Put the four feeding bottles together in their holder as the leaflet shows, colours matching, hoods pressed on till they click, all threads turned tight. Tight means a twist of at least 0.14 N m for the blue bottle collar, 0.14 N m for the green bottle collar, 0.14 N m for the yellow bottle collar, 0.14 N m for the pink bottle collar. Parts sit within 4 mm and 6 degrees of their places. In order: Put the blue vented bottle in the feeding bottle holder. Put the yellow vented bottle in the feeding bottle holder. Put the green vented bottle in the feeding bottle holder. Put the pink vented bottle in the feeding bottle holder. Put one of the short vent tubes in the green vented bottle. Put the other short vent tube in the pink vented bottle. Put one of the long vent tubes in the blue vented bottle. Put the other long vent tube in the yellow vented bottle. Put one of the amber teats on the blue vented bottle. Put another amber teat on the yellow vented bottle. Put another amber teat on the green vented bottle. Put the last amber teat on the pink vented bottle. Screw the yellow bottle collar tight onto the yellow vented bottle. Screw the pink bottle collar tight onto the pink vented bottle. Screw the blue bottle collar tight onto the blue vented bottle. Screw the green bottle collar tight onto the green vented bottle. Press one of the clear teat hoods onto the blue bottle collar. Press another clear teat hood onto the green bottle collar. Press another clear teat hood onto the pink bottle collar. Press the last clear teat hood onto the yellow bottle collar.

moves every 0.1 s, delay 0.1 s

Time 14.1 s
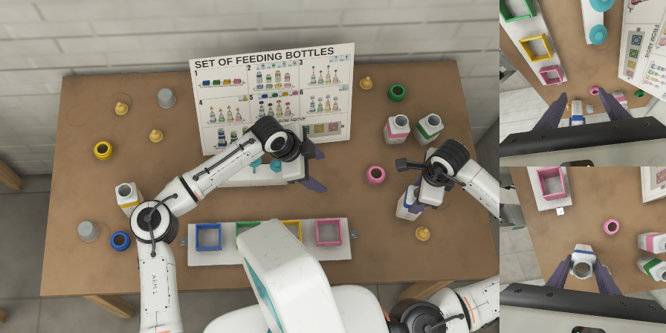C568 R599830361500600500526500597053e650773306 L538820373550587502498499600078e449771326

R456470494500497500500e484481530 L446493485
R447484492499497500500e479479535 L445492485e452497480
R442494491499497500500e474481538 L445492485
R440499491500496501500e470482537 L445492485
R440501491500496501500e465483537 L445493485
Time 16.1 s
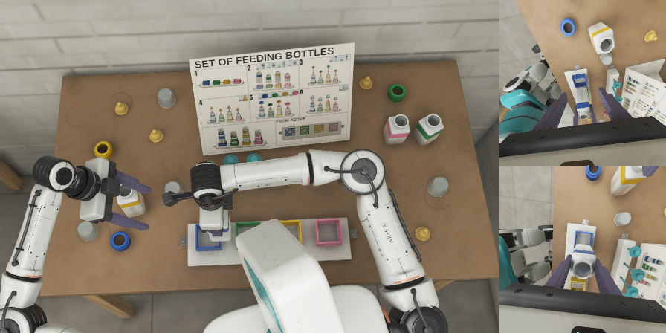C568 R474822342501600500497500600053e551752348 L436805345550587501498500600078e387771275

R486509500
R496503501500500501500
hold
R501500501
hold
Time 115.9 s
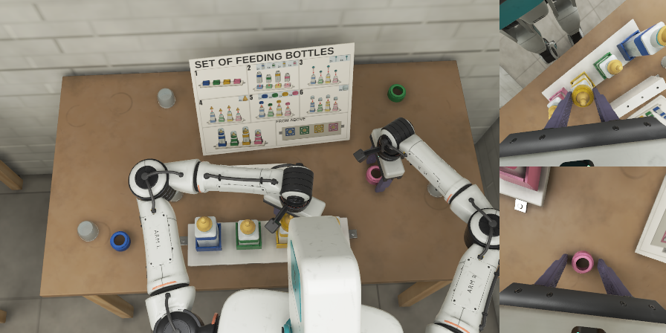C568 R582860388500600500479500598075e619777325 L521826344500600500410500545050e446769348

hold
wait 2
R500500500500500500467 L500500500500499500526
hold
L500500500500500500500
hold
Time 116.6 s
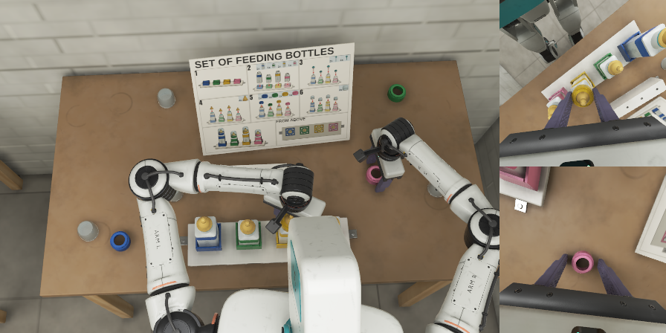C568 R582860388500600500479500598074e619777325 L521826344500600500410500543050e446769348

hold
hold
L500499500
R500496500 L500489500
R500491500500500500490 L500476500
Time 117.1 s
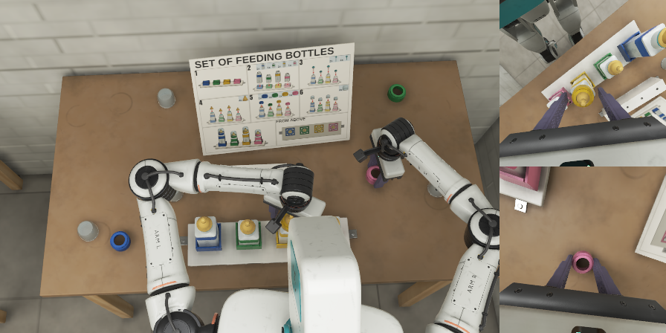C568 R582860388500600500479500598050e619777325 L521826344500600500410500543076e446769348

R500485500 L500465500
R500482500 L500459500e501468495
R500484500 L500463500e499465493
R500487499 L500472500e500475494
R500493499 L500485500e500486496
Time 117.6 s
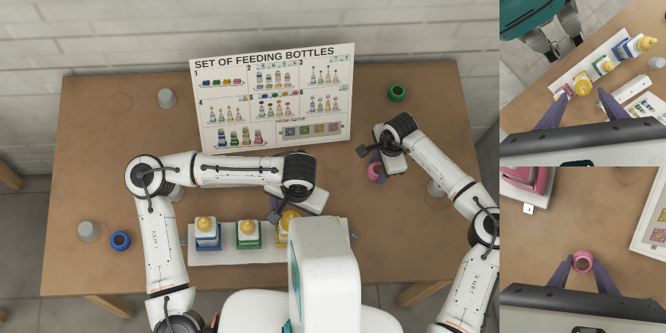C568 R582852388500600500479500598050e620774324 L521808344500600501410500543076e447757346

R500498500 L500495500
hold
hold
hold
B500500508
B500500523
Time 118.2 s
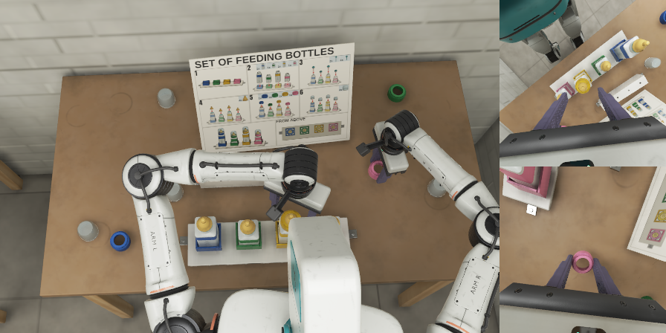C568 R582851388500600500479500598050e620773324 L521804344500600500410500543076e447753345

R499500500 B500500534
L498500500 B500500532
B500500517
L501500500
hold
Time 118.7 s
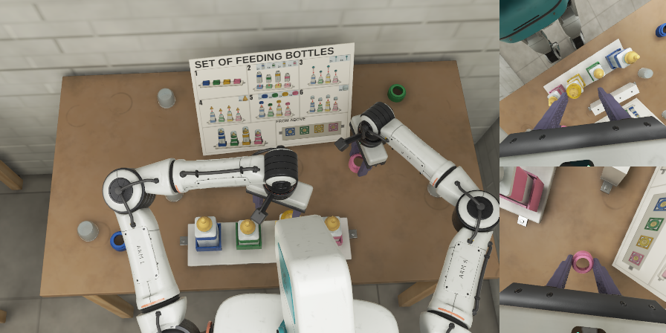C568 R569851393500600500470500596050e613773333 L512804344500600500406500535076e439753338

hold
hold
R500491499 L486505508500495500500
R499480498500499500500 L472511516500489500500
R496470494500494500500 L461516522500483500500
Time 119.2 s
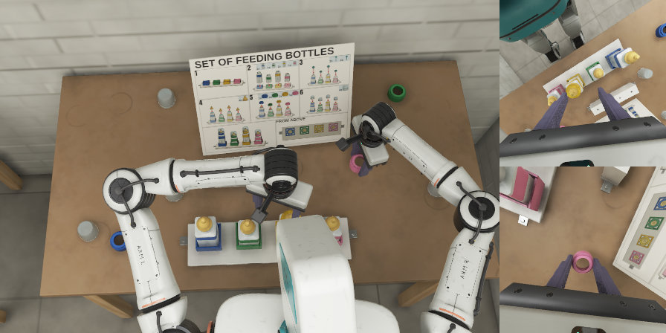C568 R570849393500600500471500596050e614772333 L510805345500600500405500532076e437754338

R494465487500487500500 L456518526500477500500
R492465481499479500500 L454518526500472500500e465511483
R490470477499473500500 L453518526500469500500e469509482
R489476475499471500500 L452519527500467501500e472510482
R488482474499471500500 L453519525500466501500e475510482
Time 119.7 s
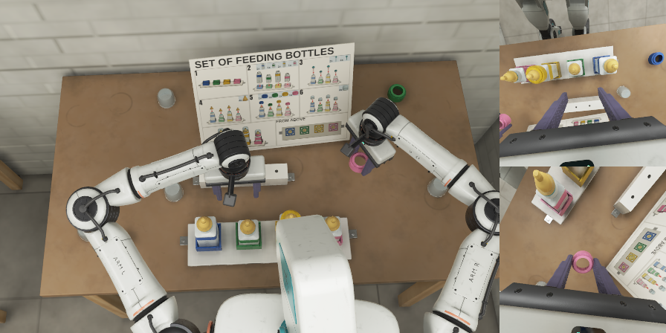C568 R566831385500600500443499582050e618764330 L486815359501600500401501486076e418761330

R488485475500472500500 L453518520500465501500
R488487475500472500500 L452519514501464501500
R488487475499471500500 L452520504501465500500
R488488474499471499500 L452519496500465500500
R488489474499472500500 L453518487500465501500
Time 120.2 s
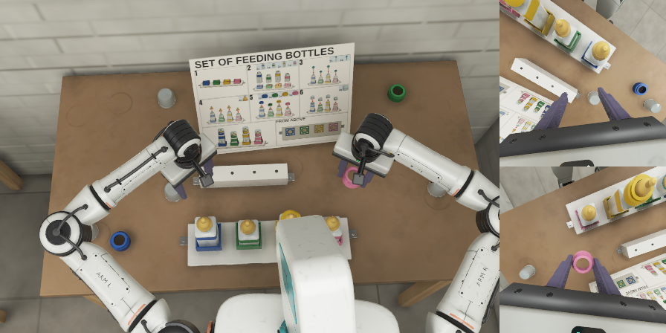C568 R559823371500600500408499538050e621760327 L459826368501600500432500426076e404768318

R488489474499472500500e501493498 L455519480500465501500
R487489472500471500500 L456519474500465500500
R485490470500471500500 L455518470500466500500
R485496469499473500500 L456518469500467500500
R486502469499476500500 L456519470499469501500
